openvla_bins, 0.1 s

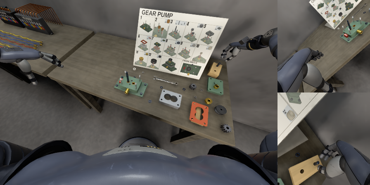R 575 -229 645, 0 53 85, -3 -85 53, 20, tips 15 29 124, 23 64 125, 6 64 125, -10 41 66, -21 39 60. L -391 -83 419, 0 52 85, -52 73 -45, 96, tips 15 12 123, 21 -106 124, 4 -106 125, -13 -107 122, -28 -104 102. Base. Head 1 58. Camera 1406, 0 -52 -85

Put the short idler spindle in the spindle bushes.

129 131 134 128 130 130 54 128 128 128 128 128 128 128 128 128 128 128 128 128 128 128 128 128 128 128 128 128 255 128 128 128 128 128 128 128 128 128 128 128 128 128 128 128 128 128 128 128 128
